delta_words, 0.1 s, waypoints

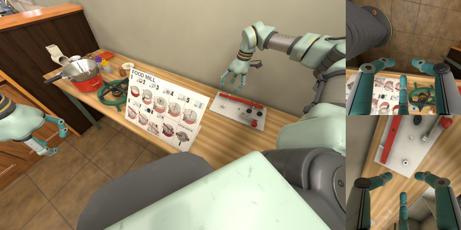R 316 426 540, 0 100 0, -52 0 -85, 56, tips 0 -36 147, 31 18 147, -31 18 147. L -375 355 168, 0 100 0, -99 0 -13, 43, tips 0 30 146, 25 -15 146, -26 -15 147. Base. Head -24 52. Camera 604, 0 79 61, 100 0 0

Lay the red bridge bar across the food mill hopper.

R right 68 down 54 away 12 cw 1 close 1t500501500i499499500m500499500 L right 1 up 1 near 1 cw 1 close 1t500500500i500500500m500500500 B500500500 E503501
